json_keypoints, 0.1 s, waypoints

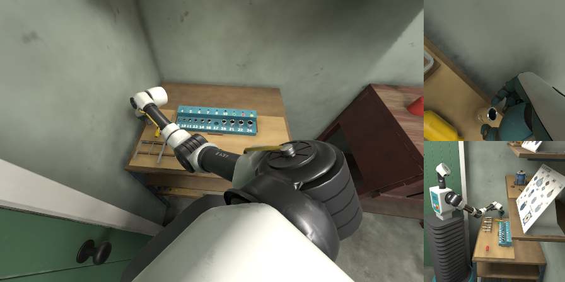R 671 -184 49, 17 -19 -97, 74 67 0, 21, tips 15 22 124, 15 72 125, 6 43 74, -10 40 66, -21 39 59. Base. Head -43 55. Camera 46 -52 658, 42 -38 -82, -68 -74 0
{"arm": {"points": [649.9, -160.9, 165.0, 655.8, -197.6, 49.1, 686.0, -170.2, 49.1], "thumb": [15.1, 21.8, 124.0], "index": [15.1, 71.9, 125.3], "middle": [5.9, 43.2, 73.5], "ring": [-10.1, 40.0, 65.9], "little": [-21.0, 39.5, 59.3]}, "base": [0.0, 0.0, 0.000], "head": [-0.745, 0.966]}

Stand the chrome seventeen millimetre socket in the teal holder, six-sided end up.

{"arm": {"points": [649.7, -161.2, 164.8, 656.3, -197.5, 49.0, 685.0, -171.1, 48.9], "thumb": [15.2, 23.9, 124.0], "index": [15.1, 69.1, 125.3], "middle": [5.8, 43.5, 73.9], "ring": [-10.1, 39.8, 65.8], "little": [-21.5, 39.4, 58.6]}, "base": [0.0, 0.3, 0.000], "head": [-0.744, 0.964]}
